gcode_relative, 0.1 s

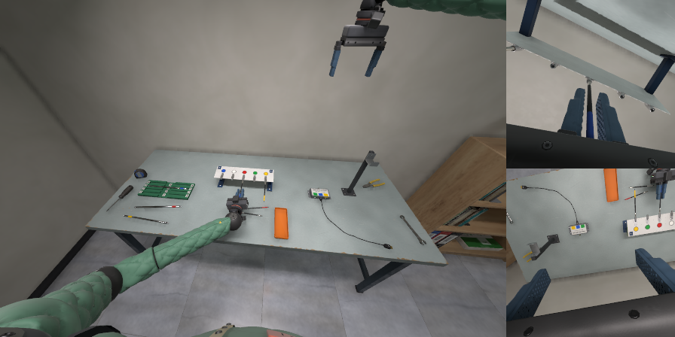R 801 -297 741, 0 0 -100, 0 100 0, 110. L 792 104 118, 99 -8 -8, 6 98 -21, 16. Camera 148 2 880, 74 3 -67, 4 -100 0

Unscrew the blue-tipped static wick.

T1 G91 G1 X0.0 Y-0.1 Z0.0
T2 G91 G1 X-0.2 Y0.5 Z0.2 A12.7 B-1.0 C-0.2 S16.4
